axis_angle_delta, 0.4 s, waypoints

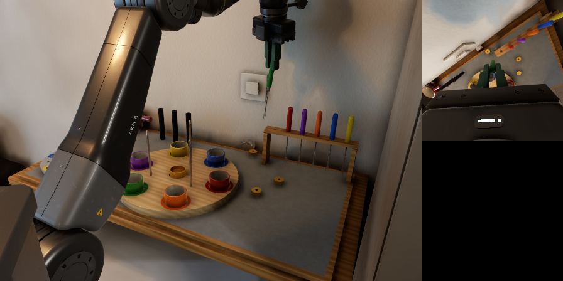R 507 -518 315, 14 -11 -98, -93 -35 -10, 12. Base. Camera -337 -146 511, 88 -21 -42, -23 -97 -1

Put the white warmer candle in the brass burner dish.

position: -1.2 -1.6 -0.5; rotation: -0.15 0.14 0.98 27.3; gripper: 0.8
base: 0.0 0.0 0.0
